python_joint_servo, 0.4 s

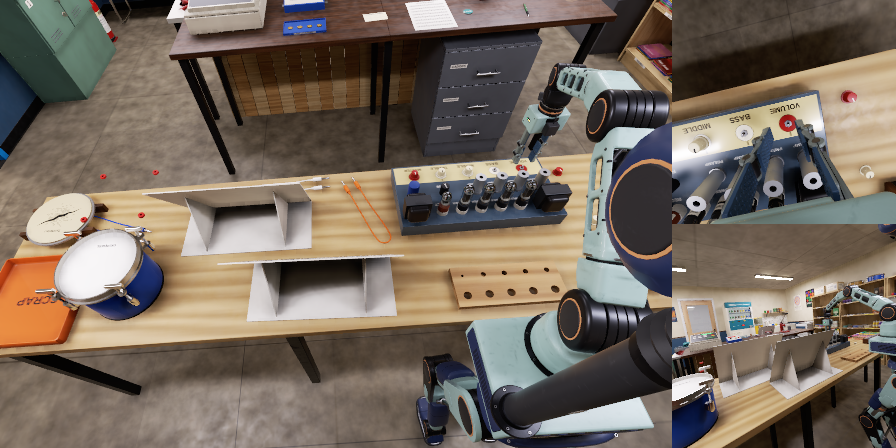R joints 13 52 -4 65 3 62 -19, 644 -167 111, 1 -1 -100, 4 -100 1, 40. Torso joints 392. Base. Camera -153 432 945, 57 2 -82, -5 -100 -6
arm.servo_j([0.230, 0.913, -0.064, 1.132, 0.052, 1.084, -0.336])
arm.gripper.move(0.040)
torso.move(0.392)
base.move(0.000, 0.000, 0.000)

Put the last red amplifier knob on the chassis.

arm.servo_j([0.374, 1.043, -0.058, 0.899, 0.046, 1.188, -0.489])
